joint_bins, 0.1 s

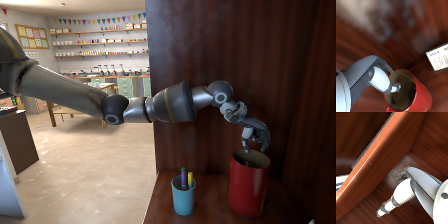R joints 41 -15 -24 137 -4 -74 91, 457 45 645, 46 87 17, 84 -49 22, 81, tips 13 -10 103, 18 89 104, 3 90 105, -11 90 102, -24 88 86. L joints 56 17 -16 50 18 -63 11, 751 288 223, 8 -2 -100, -98 -15 -8, 17, tips 13 -19 104, 13 -60 105, 6 -37 62, -9 -34 55, -18 -33 50. Torso joints 363. Camera 571 -199 497, -15 94 -31, 99 15 -4

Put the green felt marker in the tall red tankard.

128 128 128 128 128 128 128 255 128 128 128 128 128 128 128 128 128 128 128 128 128 128 128 115 135 130 158 128 118 135 55 128 128 128 128 128 128 128 128 128 128 128 128 128 128 128 128
